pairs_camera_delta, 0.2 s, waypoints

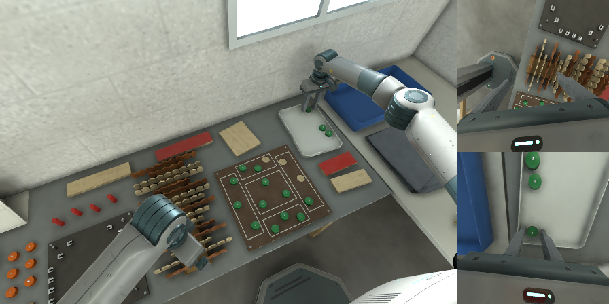R 378 -209 1131, 3 53 85, -96 25 -12, 42. L -109 254 626, 3 53 85, -76 -54 36, 128. Base. Camera 880, -3 -53 -85

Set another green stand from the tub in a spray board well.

R: position x=+0 y=+1 z=+1 rotation rx=-0.1 ry=-0.4 rz=+0.2 grip=-24 | L: position x=+0 y=+0 z=+0 | base forward=+0 left=+0 turn_left=+0.0
